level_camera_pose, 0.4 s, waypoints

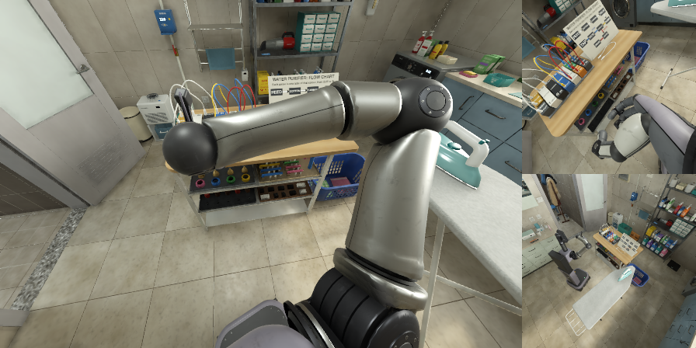R -148 281 322, -71 48 52, 70 57 44, 14, tips 14 21 91, 14 58 92, 5 37 62, -8 34 55. Base. Head -28 48. Camera 1384, 0 74 67, 100 0 0
R463570330429548552570557544014t500500500i500500500m500500500r500500500 B500500500 E500500

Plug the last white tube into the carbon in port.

R483584344451568554584554509014i500499500 E501500
